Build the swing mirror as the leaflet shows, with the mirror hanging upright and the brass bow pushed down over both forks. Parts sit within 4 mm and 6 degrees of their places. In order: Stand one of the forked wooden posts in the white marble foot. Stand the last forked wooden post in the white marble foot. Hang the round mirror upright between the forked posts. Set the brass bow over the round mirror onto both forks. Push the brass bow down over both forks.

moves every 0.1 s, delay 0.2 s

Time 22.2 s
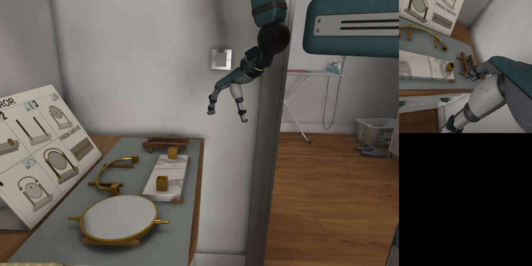C519 R517551438499600499426500567096t515488623i521606624m504606625e530411433

hold
B500500497
B502500488
B503500475
B505500463
R501500500 B506500452
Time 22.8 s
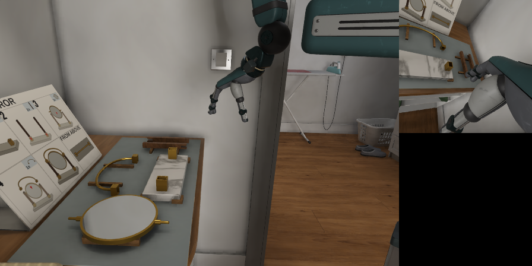C519 R518551440499600500427500569096t515488623i521606624m504606625e530411434

R501500500 B507500443
B508499435
B509499429
R501500500 B509499425
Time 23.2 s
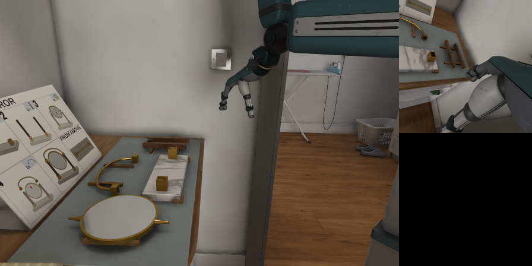C519 R527551453500600500439500579096t515488623i521606624m504606625e537411443

B509499423
B510499423
B510499425
B509499429
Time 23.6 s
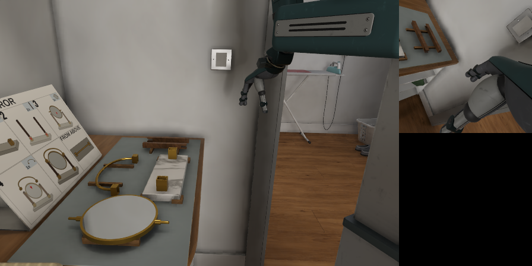C519 R544551469500600500458500591096t515488623i521606624m504606625e551411457

B508499434
B507499442
B506499451
R500500500 B504500462
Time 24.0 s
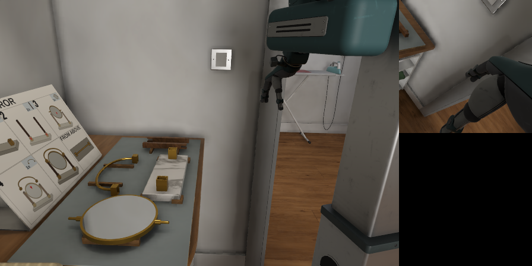C519 R562551480499600500478500598096t515488623i521606624m504606625e567411468

B503500473
B502500485
R499500500 B498500490
R499500500 B489500482
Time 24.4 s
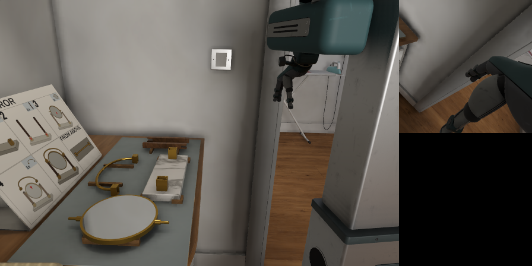C519 R572551484499600500488500599096t515488623i521606624m504606625e577411472

B479500465
B471501452
R502499498 B471501450
B478501462
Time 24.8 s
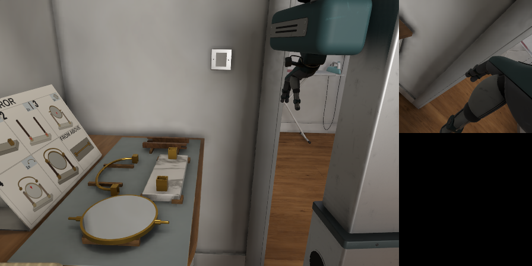C519 R579551480499600500495500600096t515488623i521606624m504606625e582411468

B490500481
R499501503
R499501502
hold
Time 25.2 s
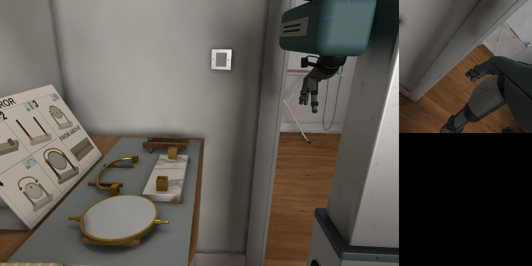C519 R588551472499600500505500600096t515488623i521606624m504606625e592411459

hold
hold
hold
hold
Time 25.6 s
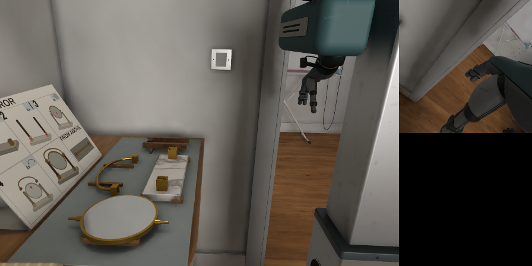C519 R588551472499600500504500600096t515488623i521606624m504606625e591411459

hold
R487503503499498502500t500504501i500496501m500495500
R474507508498496504500t500512501i500488501m500488500
R462511511497495505500i500486501m500488500
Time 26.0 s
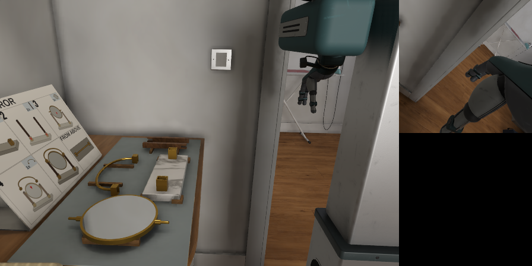C519 R587551472499600500504500600096t515488623i521605624m504606625e591411459

R455512513496495506500t500512500i500489500m500488500
R452512514495496506500t500512500i500489500m500488500
R451512514495496505500t500513500i500489500m500488500
R450513514495497505500t500513500i500489500m500488500
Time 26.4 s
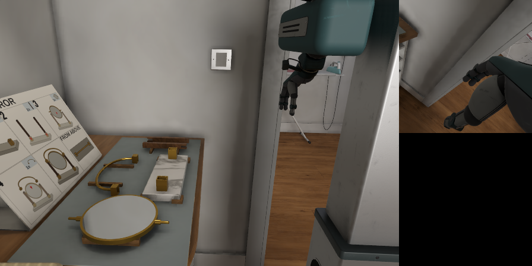C519 R571556478492600494497505600072t515503624i521589626m504591625e580414460

R450513513495498505500t500511500i500489500m500488500
R450512513495498505500t500510500i500493500m500489500
R450512513495499504500t500502500i500494500m500495500
R450513514495500504500t500502500i500496500m500497500
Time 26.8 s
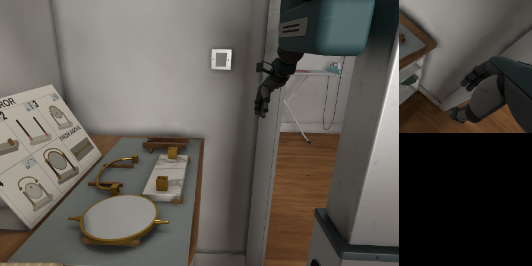C519 R550561484485598486492513599042t515518624i521575626m504575625e566418460

R451513514495501503500
R451513514495501503500t501512498i500492498m500495499
R451512513495502503500t500503499i500497499m500498499
R451513513494502502500t499500500i500502500m500501500
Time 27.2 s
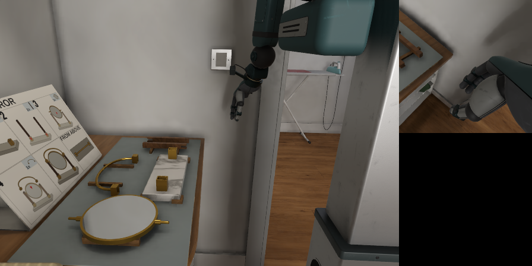C519 R528567491480596478491520598034t515521624i521570626m504570625e554425458

R451513513494503502500t499496501
R452513513495503502500t500498501
R452513514495504502500
R452513514495504502500
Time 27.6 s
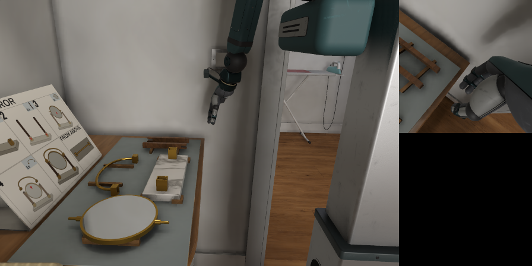C519 R507573497476593470494529596032t515523624i521570625m504570625e545434457

R452512514495504502500
R453512513496505501500
R457511512496505501500
R466509510497504501500
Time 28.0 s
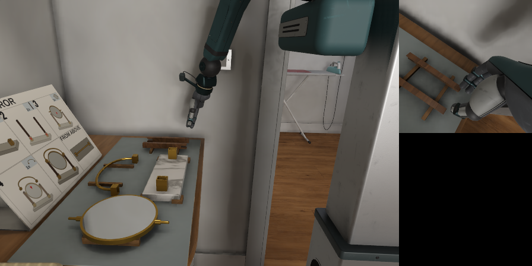C519 R486578503473589465499536593032t515523625i521570625m504570625e537447455

R475506508498503501500
R487503505
hold
hold
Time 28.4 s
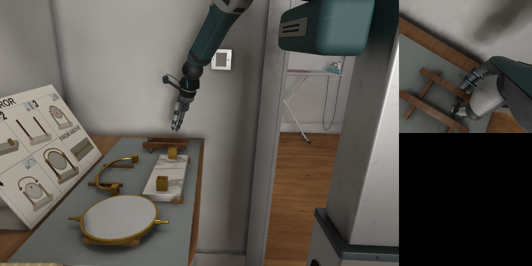C519 R473582507470587462504541591032t515523625i521570625m504570625e533462453

hold
hold
R496509503
R492518507
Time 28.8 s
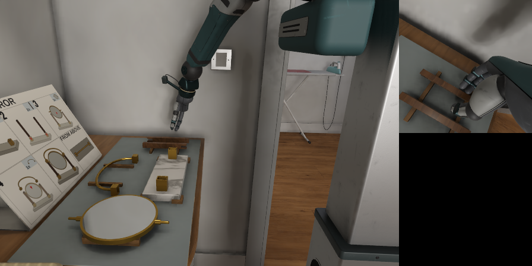C519 R472582507470588462504541591032t515523625i521570625m504570625e533464452

R492523507
R494523506
R497521503
R500518501t500506500i500496500m500495500
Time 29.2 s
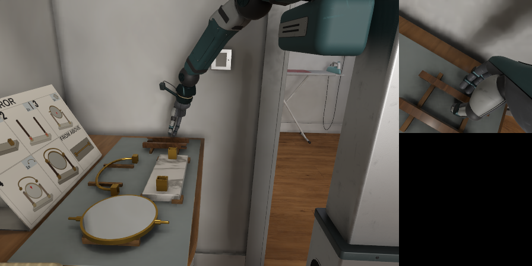C519 R470590509470587462504541591032t515523625i521570625m504570625e533475451

R500511500
R500505500t500506500i500495500m500495500
Rt500505500i500495500m500495500
Rt500504500i500495500m500495500
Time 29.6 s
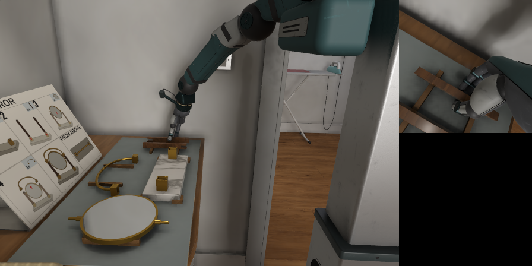C519 R469596510470587462504541591023t515528625i521567625m504566625e536489448

R500500501t500505500i500495500m500495500
Rt500505500i500495500m500495500
Rt500505500i500495500m500495500
Rt500502500i500499500m500499500
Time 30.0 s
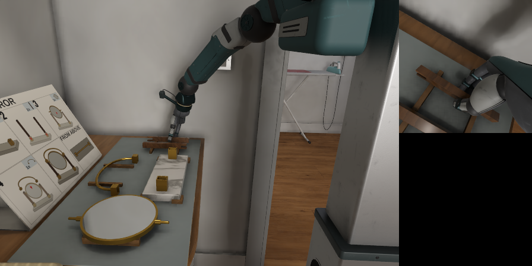C519 R469596510470588462504541591013t515533625i521561625m504561626e536490448

Rt500508497i500497498m500498498
Rt501514495i500493497m500496498
R501498499t501517493i499490496m500495497
R503487497t501515495
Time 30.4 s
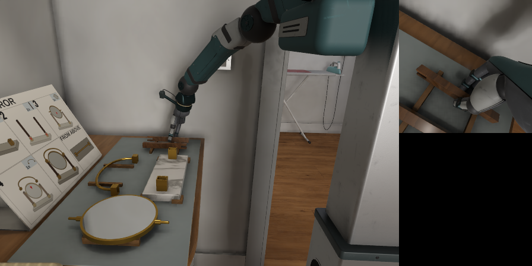C519 R469596510470588462504541591011t515534625i521560625m504560625e536490448

R504475495501501501500t501515495m500494497
R507472488504503506500
R509476482507505510500
R511480478509506513500
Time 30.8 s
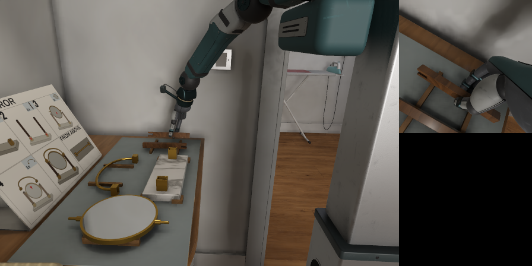C519 R470590509467587464504539592009t515536624i521560625m504560625e534477451

R512484472511508519500
R513486465514510526500
R514486460515510532500
R515487457515509537500
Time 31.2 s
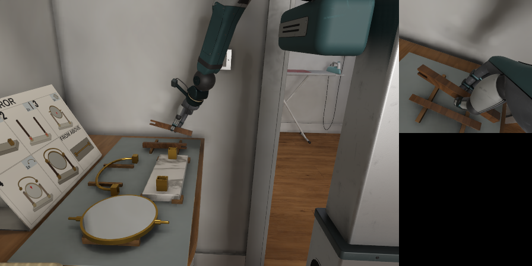C519 R474581499444581483506525597009t515536624i521560625m504560625e531455451

R514488456514507541500
R514488457512504542500
R513489458511501542500
R512490460510498542500
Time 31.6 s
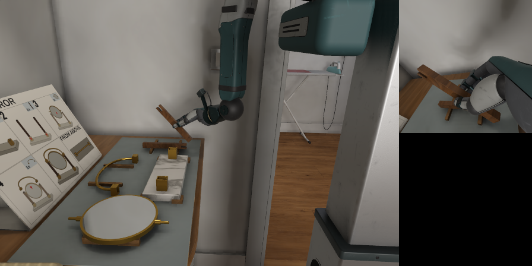C519 R478573482409540506510507599009t515536624i521560625m504560625e528461448

R511492466508496537500
R507497480504497522500
R503500493501498508500
hold
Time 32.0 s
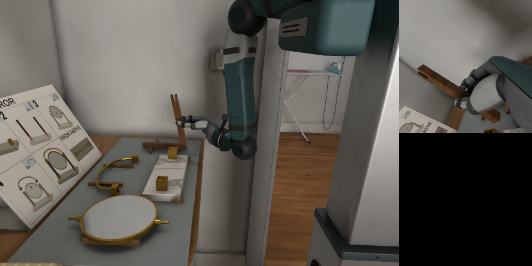C519 R482566467401487505505496600009t515536624i521560625m504560625e527486441

R500501500
hold
hold
hold
hold
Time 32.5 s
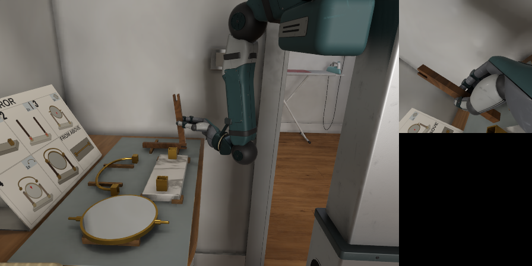C519 R482566467401484504505496600009t515536624i521560625m504560625e528490439

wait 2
Rt500514496m501494498
hold
Re496500503
Re496500503
Re496500503
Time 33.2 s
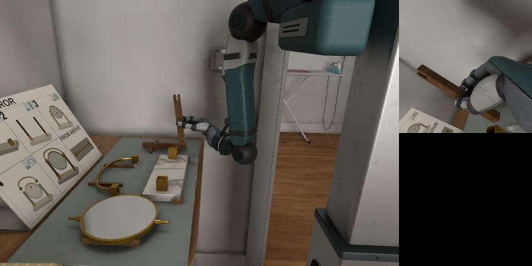C519 R482566467401484504505496600009t515535624i521559625m504560625e528490439

Re496500503
Re496500503
Re496500503
Re496500503
Re496500503
Re496500503
Re496500503
Re496500503
Re496500503
Re496500503
R500499500e497500502
Re496500503
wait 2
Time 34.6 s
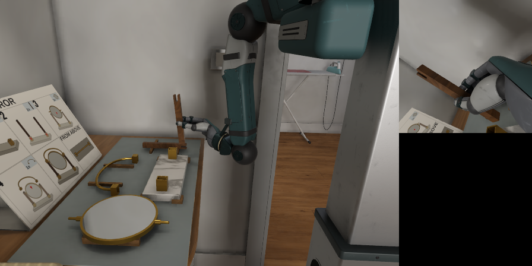C519 R482566467401484504505496600009t515535624i521559625m504560625e527490440

hold
hold
R500499500
hold
hold
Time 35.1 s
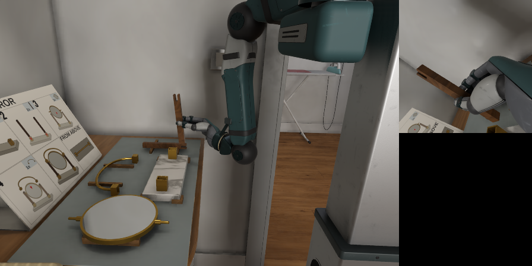C519 R482566467401484504505496600009t515535624i521559625m504560625e527490440

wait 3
Re496500503
Re496500503
Re496500503
Re496500503
Re496500503
Re496500503
Re496500503
Rt502514495m500493497e496500503
Re496500503
Re496500503
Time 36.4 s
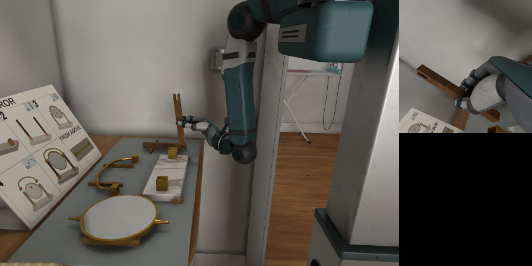C519 R482565467401484504505496600009t515535624i521559625m504560625e527490440

Re496500503
Re496500503
Re496500503
Re496500503
Re496500503
Re496500503
Re496500503
Re496500503
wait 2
R498490499500499502500
R495479498501499503500
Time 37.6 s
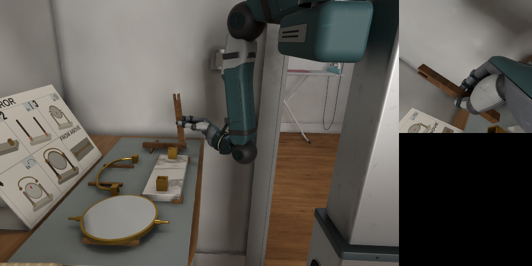C519 R482565467401484504505496600009t515535624i521559625m504559625e527490440

R492470498501498504500
R491466497501498505500
R490465497501497506500
R491466497501497506500t500514495
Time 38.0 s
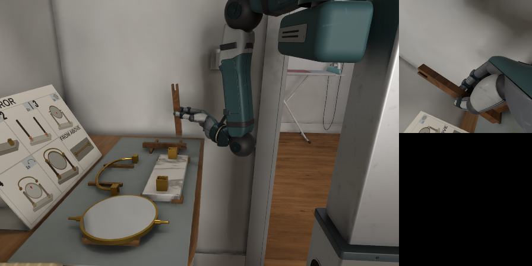C519 R480555466402479502503496600009t515535624i521559625m504559625e525484440

R493472497501498505500
R495479498501499504500
R497489499
hold
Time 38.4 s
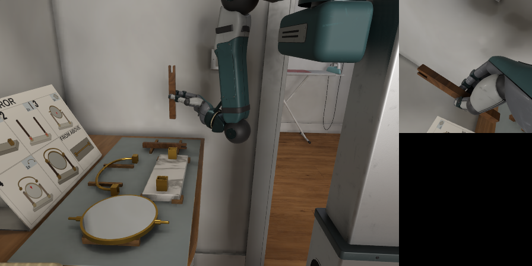C519 R477542465404472498500494600009t515535624i521559625m504559625e522473440

R500499500500500500500
hold
R500500500
R500505500e500505500
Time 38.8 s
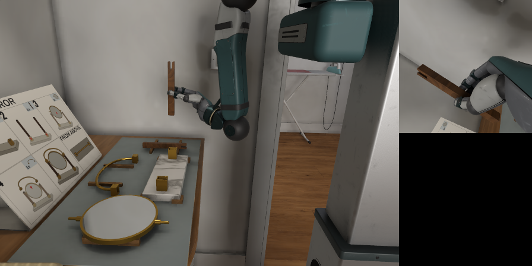C519 R476540465404471498500494600009t515535624i521559625m504559625e521471440

R500511500e500512500
R500518500e500518500
R500524500e500524500
R500527500e500527499
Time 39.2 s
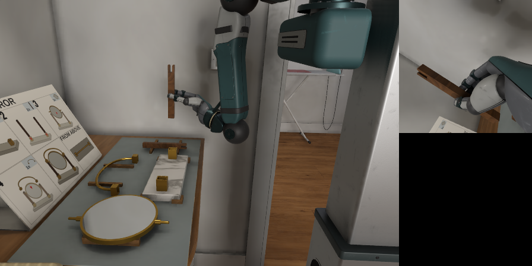C519 R476544465404471498500494600009t515535624i521559625m504559625e521474440

R500525500e500525500
R500524500e500524500
R501522500e500522500
R501520500e500521500
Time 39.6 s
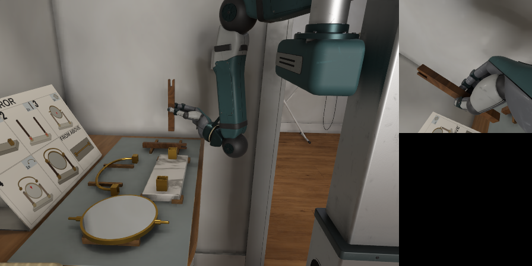C519 R476555465404471498500494600009t515535624i521559625m504559625e522485440

R500519500e500519500
R500517500e500517500
R500512500e499512500
hold
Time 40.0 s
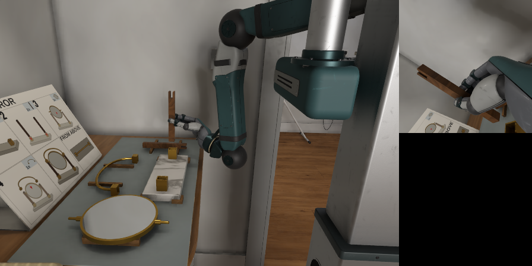C519 R476564465404471498500494600009t515535624i520559625m504559625e522494440

hold
hold
hold
R501504499
